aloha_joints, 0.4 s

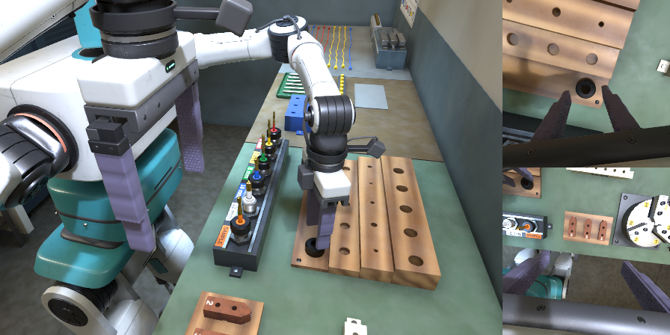R joints 140 57 -95 113 -48 112 -117, 307 -256 328, 0 0 -100, 0 -100 0, 128. L joints 100 8 -102 81 -79 82 -85, 470 -9 68, 0 0 -100, 40 -92 0, 55. Torso joints 344. Base. Camera 479 -535 581, -22 79 -57, 97 25 -2
[1.743, 0.144, -1.774, 1.422, -1.374, 1.423, -1.486, 0.43, 2.451, 1.001, -1.659, 1.967, -0.846, 1.963, -2.046, 1.00, 0.344, 0.000, 0.000, 0.000]

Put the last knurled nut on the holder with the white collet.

[1.715, 0.148, -1.792, 1.432, -1.401, 1.393, -1.477, 0.43, 2.450, 1.001, -1.659, 1.967, -0.846, 1.963, -2.047, 1.00, 0.344, 0.000, 0.000, 0.000]
